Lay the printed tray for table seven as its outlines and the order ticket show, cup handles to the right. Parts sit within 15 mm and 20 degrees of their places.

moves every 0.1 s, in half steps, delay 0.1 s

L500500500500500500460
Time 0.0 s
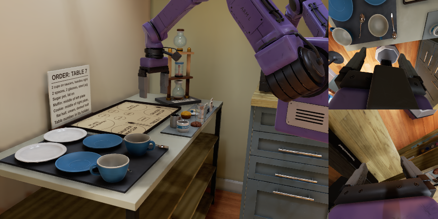C516 R649565621500600500434500425094e632472548 L491559504500600500566500575094e536469443

R498498495 L498498495500500500460
R494496489 L495494487503502499460
R488492478 L485484463507504494460
R480486466503502499500 L473472435511506489461
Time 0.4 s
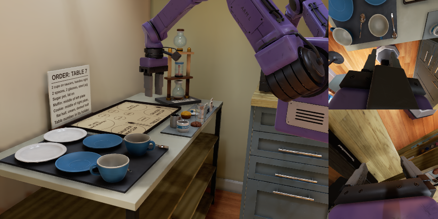C516 R648565620500600500433500425094e631471547 L491558503501600501567499574014e536468441

R474480454 L461462406515508485500
R471478451 L453454385518510484500
R470478448503502499500 L450450375520512482500
R471480449 L449448373521512481500
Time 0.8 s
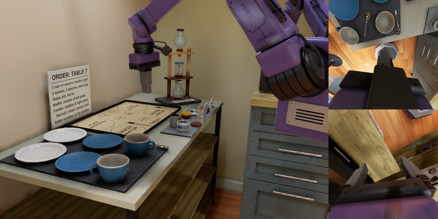C516 R643562612501600501433501426094e628467540 L483551487509599510570486570000e531465423

R471480449503502499500 L450448375521512481500
R471480451e474482442 L451448373521512481500
R469480450503502499500 L449446373521512481500
R470480448 L447446372521512481500
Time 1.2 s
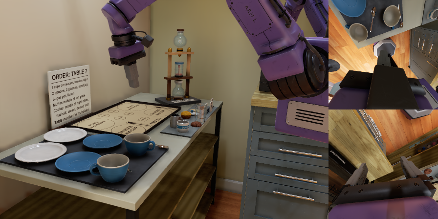C516 R639559605501600503432503427094e624463530 L475543467521596521572471563000e526468403

R471480449503502499500 L447446372521512481500
R471480449 L447446372521512481500
R472480452503502499500 L450446375518512482500
R471482451 L452450380518512484500
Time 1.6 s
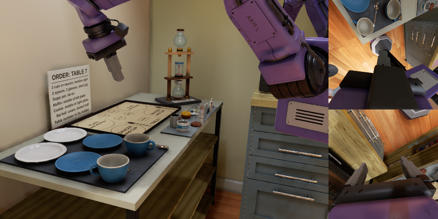C516 R634555596502600505431505427094e621461521 L467534446532589531572456553000e523474390

R475484457 L461458401514510486500
R480486466 L471470429510508491500
R488490478500500500500 L484482461505504493500
hold
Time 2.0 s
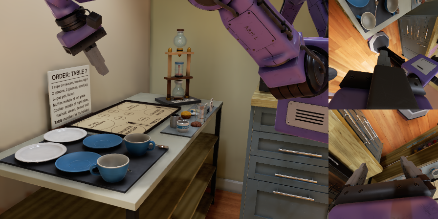C516 R630553590502600506431506428094e620460513 L462528433540585535571447546000e519479387

hold
L500498500
hold
R500500500
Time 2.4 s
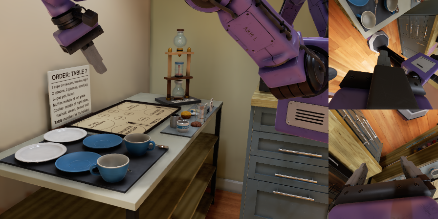C516 R630553590502600505431505428094e620460512 L461528433540584535571447546000e519480387

hold
R498504499
R492508492496504500500
R484516482491506501500
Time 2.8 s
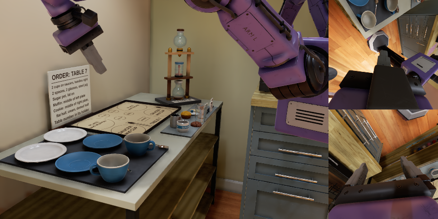C516 R630553590502600505431505428094e620460512 L461528432540585535571447546000e519480387

R471522471484510502500e501500509
R460528460480514502500e507498514
R451534447474518500500e514496519
R443538433468520498500e515496521
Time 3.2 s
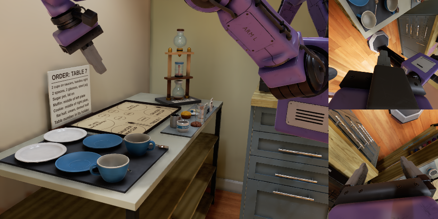C516 R624557584501600495426498433094e620460514 L461528432540585535571447546000e519480387

R436538419465522496500e518496525
R431534406460524492500e521496528
R428528396460526488500e524496530
R426520387458526480500e526496532
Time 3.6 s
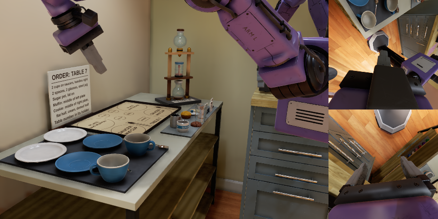C516 R613563570503597475418488444094e623460518 L461528432540585535571447546000e519480387

R429510379461524475500e528496536
R433500370460522470500e530498538
R443492357462514462500e533500546
R466492343462496456500e534508560
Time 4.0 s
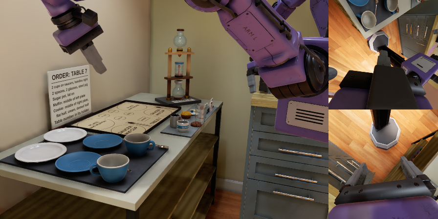C516 R602564550513588454410491458094e627459523 L461528432540585535571447546000e519479387

R490488338464474452500e532518574
R512482347469456455500e532526585
R522468368479448461500e535532588
R525458398494444472500e537536587
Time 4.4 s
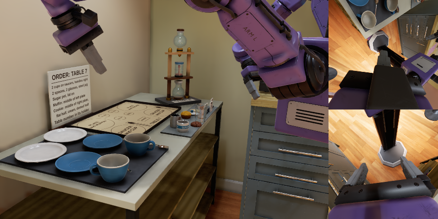C516 R602562525543571445418505442094e632462535 L461528432540585535571447546000e519480387

R520450426507444483500e542540582
R511448453520448498500e545542579
R500446474528456510500e545544573
R490444494536466522500e548544568
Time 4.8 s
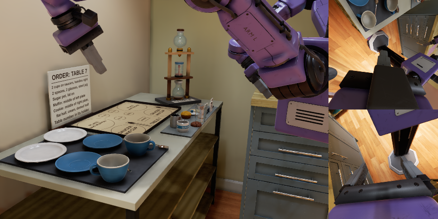C516 R604555516561570463437514423094e637467544 L461528432540585535571447546000e519480387

R479442509541474532500e548544561
R473442519544484540500e549544553
R467440527544492546500e548542546
R464438530541502547500e546542541
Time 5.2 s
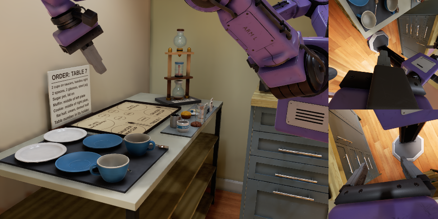C516 R601546517551586490446522419094e645473554 L461528432540585535571447546000e519479387

R464438535538508550500e542538535
R466440536532512548500e540534530
R473442534527514544500e536530524
R479448530522514540500e532526518
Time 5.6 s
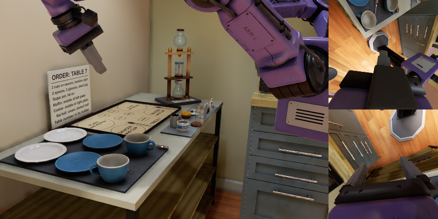C516 R595535523523597509435522427094e654481561 L461528432540585535571447546000e519479387

R483456525518514534500e525522513
R487466521513510525500e520516508
R492476514510508517500e511510505
hold
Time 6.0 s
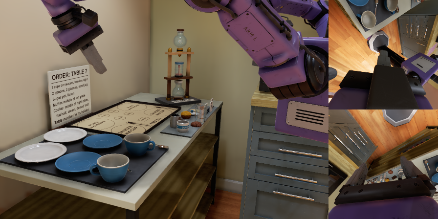C516 R592529526509598516428517433094e657483563 L461528432540585535571447546000e519480387

hold
hold
hold
R500500500 B502500499
B510500493
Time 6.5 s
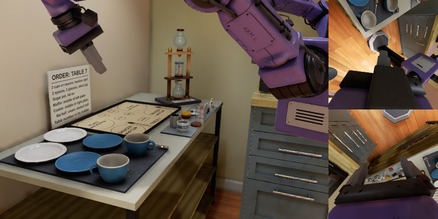C516 R592528527506598518426517434094e658484563 L461528432540585535571447546000e519480387

B524500484
B538499474
L493506512 B551498465
L492506514 B560498459
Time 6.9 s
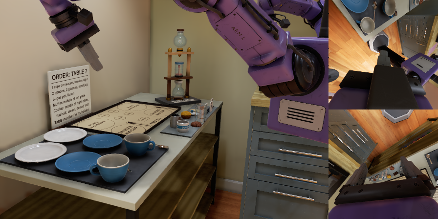C516 R589527535507598518423517438094e656484570 L454527447542585534573447543000e506480403

B566498457
B567497456
B565497455
R504500500 B559498460
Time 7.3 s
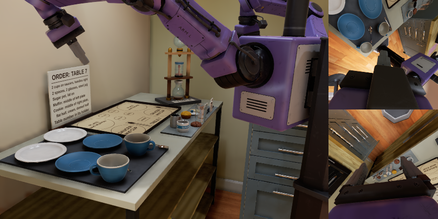C516 R582528555509598517417517446094e653484581 L438528483545584528577447535000e488480429

B551498468
B540499474
B526499482
R502498494 L504496491 B512500494
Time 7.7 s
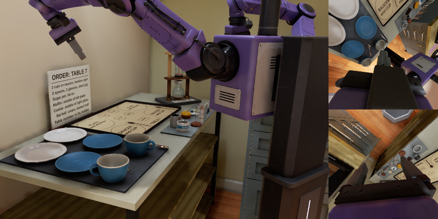C516 R578528575511598515412517455094e651484592 L427528517548585523580447527000e472480458

B502500504
B499500516
B499500528
L499500497 B500500539
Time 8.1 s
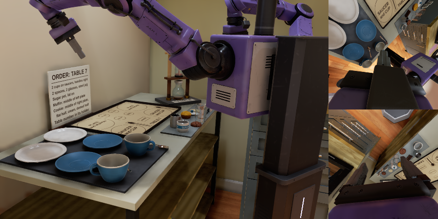C516 R576528576510598516413517454094e647484596 L426528516547585524580447528000e471480457

R495500502 L496502500 B500500550
B500500560
R500498496 L500500494 B500500568
B500500574
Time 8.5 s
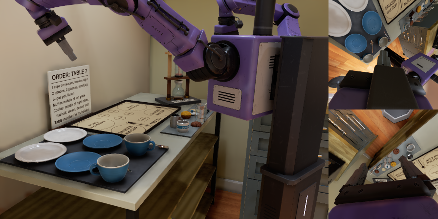C516 R564528574509598517419517444094e635484602 L423528496544585530576447537000e475480444

L502500496 B500500579
B500500584
B500500586
R501500498500498500500 B500500586
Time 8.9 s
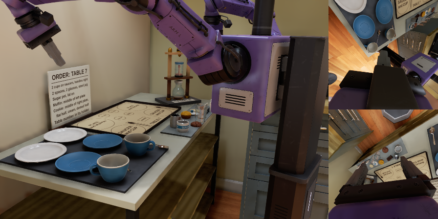C516 R547528567505598518433517428094e609484609 L426528460537585539566447553000e488480420

B500500584
B500500581
B500500576
R499500502 B500500570
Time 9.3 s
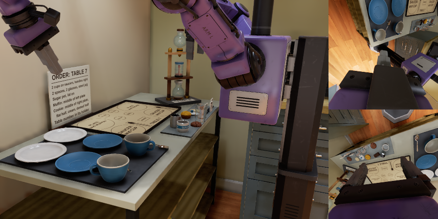C516 R528528553500598519455517412094e574484610 L439528418525584547550447568000e511480394

B500500562
B500500553
B500500542
R501500503 L498500504 B500500531
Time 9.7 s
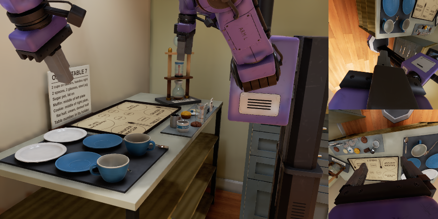C516 R519528543497598519469517406094e558484607 L451528396518584551539447575000e524480386

B500500519
R503500503500502500500
L498498504
R501500503
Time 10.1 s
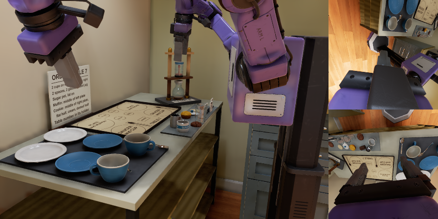C516 R515528539496598518475517405094e551484605 L457528388515584552534447577000e530480382

hold
L500500500
hold
hold
R492510492500494500500
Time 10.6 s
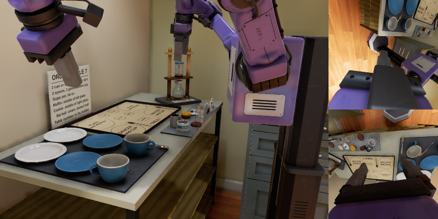C516 R516528539496598519474517405094e551484605 L457528389515585551534447577000e530480382

R483520484499484502500
R466540466499470502500
R452554454498460504500
R441564443498452504500e420546473
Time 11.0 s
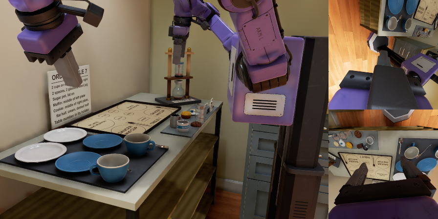C516 R511533535493598518486517402094e545486603 L457528389515585551535447577000e530480382

R438570440498448506460e416556472
R438570440500448506460e418562468
R438570440500448506460e423566466
R438570440501448507468e428568464
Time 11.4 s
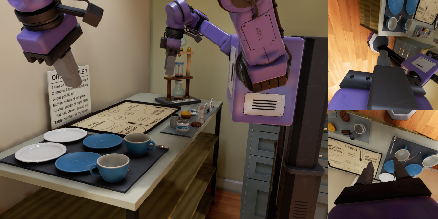C516 R501544526486598515513517402049e532495598 L457528389515585551534447577000e530480382

R438572440503446508500e434572462
R437572439502446510500e441572460
R438570440504446510500e445576455
R438570440504448510500e450578453
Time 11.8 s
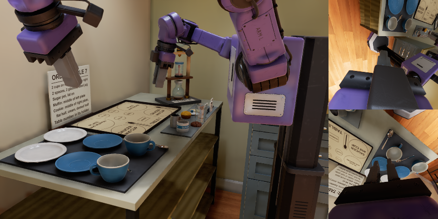C516 R491555516479597511540519411023e522506592 L457528389515585551534447577000e530480382

R438570440507448509500e455582453
R437570439507448509500e461584453
R437570439509448510500e466584451
R438570440511448511500e473582450
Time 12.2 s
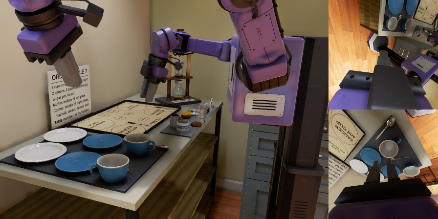C516 R481566506472596508563525426023e515519584 L457528389515585551534447577000e530480382

R438570440510450513500
R438570440512450514500
R438568442512450514500
R438570442514450512500e491566449
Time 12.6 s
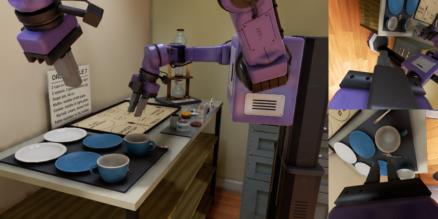C516 R471578497464593505579533448023e512530575 L457528389515585551534447577000e530480382

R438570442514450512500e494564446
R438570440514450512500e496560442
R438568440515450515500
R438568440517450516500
